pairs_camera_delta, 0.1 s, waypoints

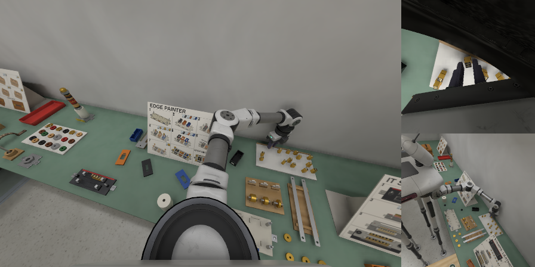R 416 71 785, -1 65 76, 93 -28 24, 21. Base. Head 0 49. Camera 678, 0 -66 -75

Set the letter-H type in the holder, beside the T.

position x=+0 y=-1 z=-1 grip=-21 | base forward=+0 left=+0 turn_left=+0.0 | head pan=-0.1 tilt=+0.0
